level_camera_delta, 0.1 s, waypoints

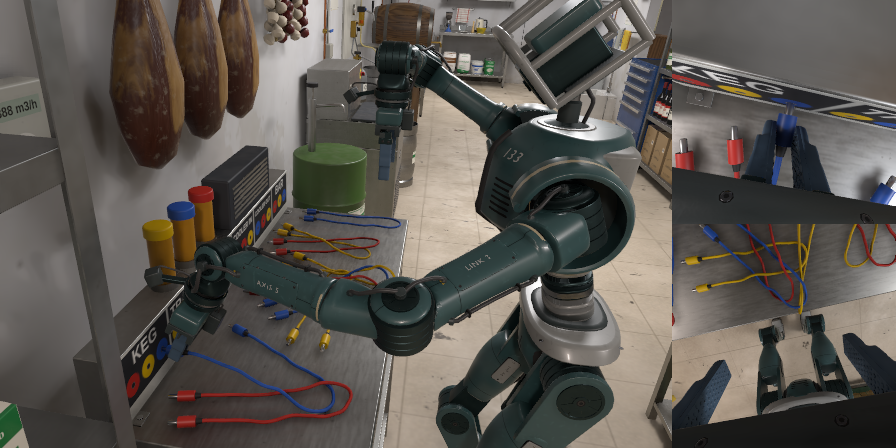R 114 327 1014, 0 100 0, 19 0 98, 110. L -256 581 731, -41 91 8, 19 0 98, 16. Base. Camera 647, 1 42 91, 100 -3 0

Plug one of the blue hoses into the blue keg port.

R499500500 L484501503500499501484 B500500500
